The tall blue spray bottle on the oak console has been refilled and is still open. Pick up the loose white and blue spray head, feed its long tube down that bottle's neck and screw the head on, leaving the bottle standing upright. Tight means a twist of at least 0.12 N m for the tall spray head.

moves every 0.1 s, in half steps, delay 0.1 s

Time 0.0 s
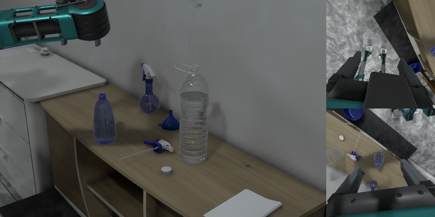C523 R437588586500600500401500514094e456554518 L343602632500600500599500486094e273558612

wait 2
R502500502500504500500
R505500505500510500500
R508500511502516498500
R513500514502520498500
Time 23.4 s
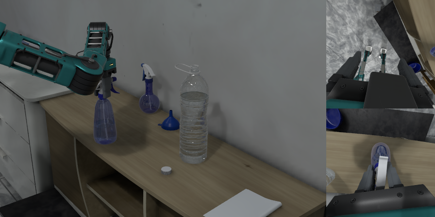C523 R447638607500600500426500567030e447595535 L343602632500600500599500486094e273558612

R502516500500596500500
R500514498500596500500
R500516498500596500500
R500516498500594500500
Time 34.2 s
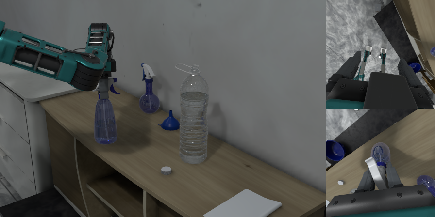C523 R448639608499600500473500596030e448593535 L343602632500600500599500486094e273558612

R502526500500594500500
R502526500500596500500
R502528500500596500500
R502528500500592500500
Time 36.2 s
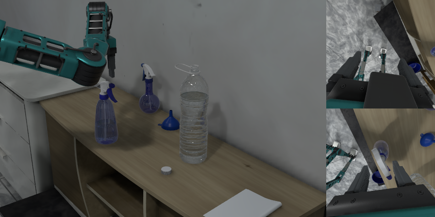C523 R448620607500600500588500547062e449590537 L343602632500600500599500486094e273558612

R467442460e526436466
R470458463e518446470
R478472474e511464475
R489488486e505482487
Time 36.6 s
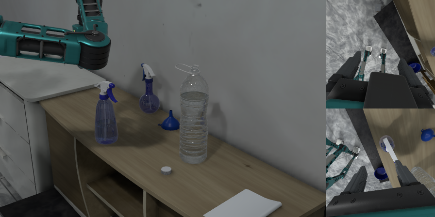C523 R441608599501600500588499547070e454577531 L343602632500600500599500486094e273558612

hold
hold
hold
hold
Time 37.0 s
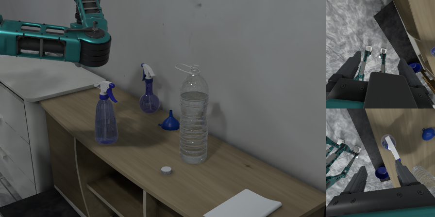C523 R441607598500600500588500547070e455574529 L343602632500600500599500486094e273558612

hold
hold
hold
hold
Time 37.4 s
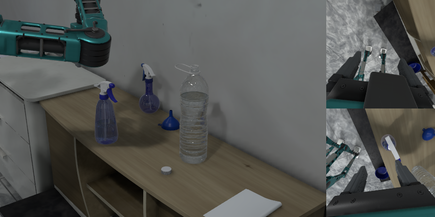C523 R441607598500600500588500547070e455574529 L343602632500600500599500486094e273558612

hold
hold
hold
hold
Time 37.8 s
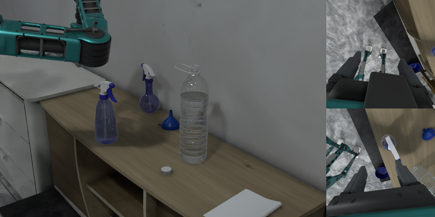C523 R441607598500600500588500547070e455574529 L343602632500600500599500486094e273558612

hold
hold
hold
hold
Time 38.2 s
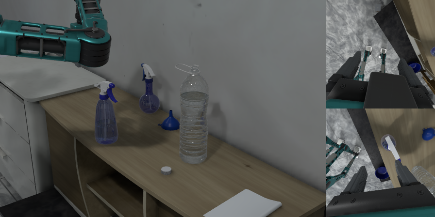C523 R441607598500600500588500547070e455574529 L343602632500600500599500486094e273558612

done
